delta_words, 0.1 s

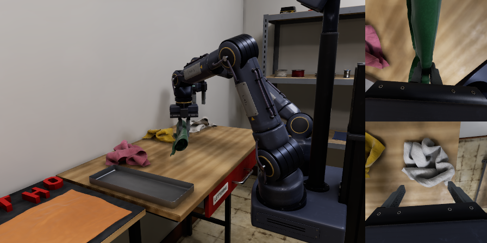R 85 269 1519, 0 100 -1, 52 0 86, 100. L -2 311 1061, 0 100 0, 100 0 2, 16. Base. Camera 1219, -1 24 97, 100 3 0

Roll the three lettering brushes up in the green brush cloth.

R right 0 L left 12 up 1 near 27 ccw 7 close 6 B500500500
